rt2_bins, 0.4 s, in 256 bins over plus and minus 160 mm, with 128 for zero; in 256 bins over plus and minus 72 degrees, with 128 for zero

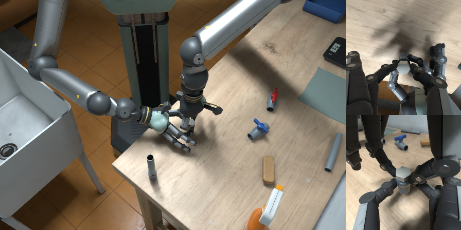R 507 139 52, 11 91 -39, 99 -11 4, 21, tips 0 -20 144, 23 78 145, 0 19 146, -23 78 145. L 508 143 80, 0 0 -100, 82 -57 0, 19, tips 0 19 144, 23 -91 139, 0 -17 146, -23 -90 139. Camera 1068 32 940, -57 5 -82, 9 100 0

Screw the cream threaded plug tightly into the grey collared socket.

0 128 128 128 128 128 128 241 128 128 128 128 128 128 128 128 128 128 128 128 128 128 128 127 128 48 247 128 128 128 128 130 129 128 127 130 128 131 130
